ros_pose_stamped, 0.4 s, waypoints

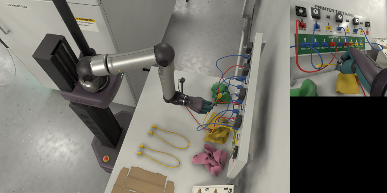R 636 110 117, 86 27 -44, 51 -56 65, 0, tips 15 39 126, 16 53 126, 6 43 74, -10 40 66, -21 39 60. Base. Camera 635 -531 1276, -27 45 -85, 94 30 -14
pose: {position: {x: 0.6361, y: 0.1101, z: 0.1175}, orientation: {x: 0.719, y: 0.449, z: 0.514, w: 0.133}}
gripper: {position: 0.0000}
thumb: {thumb_x: 0.0147, thumb_y: 0.0392, thumb_z: 0.1259}
index: {index_x: 0.0163, index_y: 0.0532, index_z: 0.1261}
middle: {middle_x: 0.0062, middle_y: 0.0434, middle_z: 0.0743}
ring: {ring_x: -0.0098, ring_y: 0.0399, ring_z: 0.0662}
little: {little_x: -0.0210, little_y: 0.0393, little_z: 0.0598}
base: {forward: 0.0000, left: 0.0000, turn_left: 0.000}

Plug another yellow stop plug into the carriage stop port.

pose: {position: {x: 0.6346, y: 0.1059, z: 0.1245}, orientation: {x: 0.718, y: 0.450, z: 0.514, w: 0.133}}
thumb: {thumb_x: 0.0168, thumb_y: 0.0601, thumb_z: 0.1174}
index: {index_x: 0.0203, index_y: 0.0330, index_z: 0.1179}
middle: {middle_x: 0.0062, middle_y: 0.0434, middle_z: 0.0718}
ring: {ring_x: -0.0098, ring_y: 0.0404, ring_z: 0.0636}
little: {little_x: -0.0210, little_y: 0.0393, little_z: 0.0578}
